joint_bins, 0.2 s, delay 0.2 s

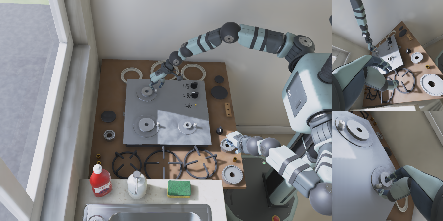R joints 98 17 0 56 -16 -10 -25, 658 -296 92, -2 -2 -100, 96 26 -2, 14, tips 12 21 104, 13 59 104, 6 36 57, -8 35 52. L joints 128 63 52 138 39 -6 -83, 359 142 255, -1 0 -100, -37 93 0, 31, tips 13 -17 105, 20 -61 106, 5 -61 105, -8 -34 55. Torso joints 824. Base. Camera 730 793 1429, -7 -58 -81, -100 3 6

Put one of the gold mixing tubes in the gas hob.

128 128 128 128 128 128 128 42 128 128 128 128 128 128 128 128 128 128 128 128 90 111 118 127 101 167 110 60 128 129 129 128 125 129 128 128 129 128 128 129 128 128 128 128
